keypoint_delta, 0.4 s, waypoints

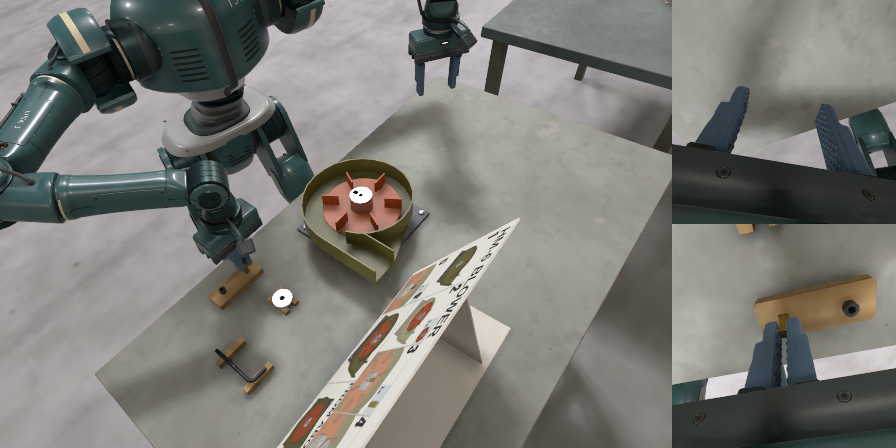R -249 681 494, -1 100 1, -65 0 -76, 7. L 157 562 840, 1 100 0, -97 1 -22, 60. Base. Camera 728, -8 76 64, 99 10 0

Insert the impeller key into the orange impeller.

R572405537496500494505500504 L500500500
